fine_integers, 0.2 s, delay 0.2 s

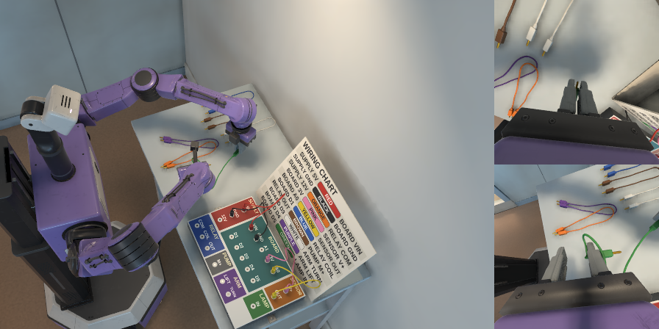R 417 -3 122, 0 65 -76, 100 -1 0, 40. L 612 50 90, 2 -1 -100, 56 -83 2, 10. Base. Camera 256 -811 1454, 22 49 -84, 95 -32 6
41721,-333,12209,-18167,-17992,-6730,3983,61223,4998,8992,29905,9219,255,1038,0,0,0

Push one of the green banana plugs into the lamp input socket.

41566,-984,12549,-17333,-17161,-7675,3983,56391,7674,21938,27303,11700,-941,45,-13,-3,-2
